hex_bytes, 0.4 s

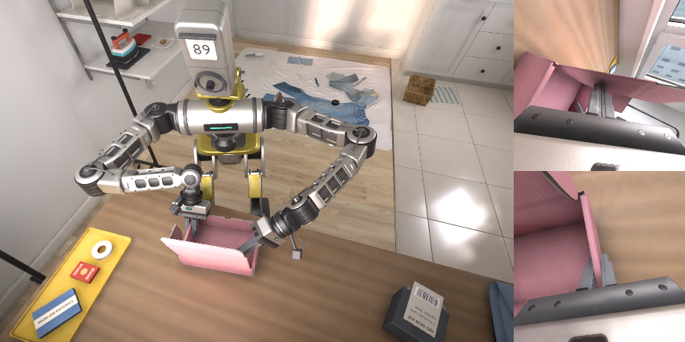R -219 813 421, -9 88 -47, -99 -2 16, 9. L -46 700 305, -81 48 -35, -44 -88 -19, 0. Base. Camera 850, 0 76 65, 100 0 0

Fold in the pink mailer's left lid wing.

800800800800800800FFF6F868845CAC16319D0B9F800800800
